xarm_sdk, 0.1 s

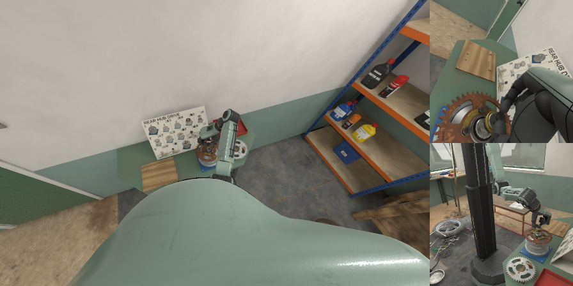R 588 -96 199, 1 -1 -100, 29 96 0, 7, tips 23 36 129, 25 72 130, 8 53 76, -13 52 68. Base. Head -14 58. Camera 96 -16 993, 52 -13 -84, -24 -97 0
arm.set_servo_cartesian([587.6, -95.5, 199.4, -179.7, 0.7, 163.2])
arm.set_gripper_position(53)
arm.move_thumb(22.7, 36.5, 129.0)
arm.move_index(24.7, 72.1, 130.5)
arm.move_middle(8.4, 53.5, 76.4)
arm.move_ring(-13.4, 51.7, 68.1)
base.move(0.0, 0.0, 0.0)
head.move(-13.9, 57.7)

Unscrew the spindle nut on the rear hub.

arm.set_servo_cartesian([587.7, -95.4, 198.4, -179.8, 0.3, 178.0])
arm.set_gripper_position(0)
arm.move_thumb(23.2, 45.6, 124.8)
arm.move_index(25.5, 63.9, 126.9)
arm.move_middle(8.3, 53.5, 77.1)
arm.move_ring(-13.4, 51.7, 68.0)
